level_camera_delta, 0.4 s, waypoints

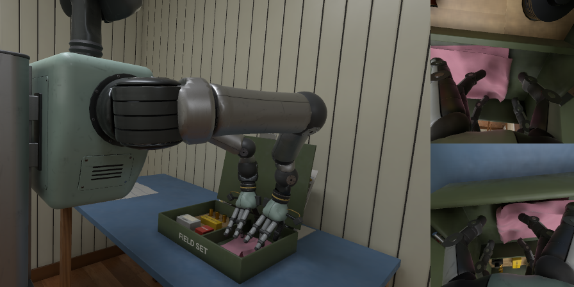R 216 417 912, -13 99 9, -72 -3 -69, 58, tips 0 -39 145, 23 102 129, 0 37 147, -23 103 129. L 153 418 973, 8 99 -14, 71 4 70, 59, tips 0 39 145, 23 -98 134, 0 -37 147, -23 -101 131. Base. Camera 1266, 1 11 99, 100 -7 0

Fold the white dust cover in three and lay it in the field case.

R483457484503500497501t500500500i500500500m500500500r500500500 L484456484503500497499t500500500i500495495m500500500r500497497 B500500500
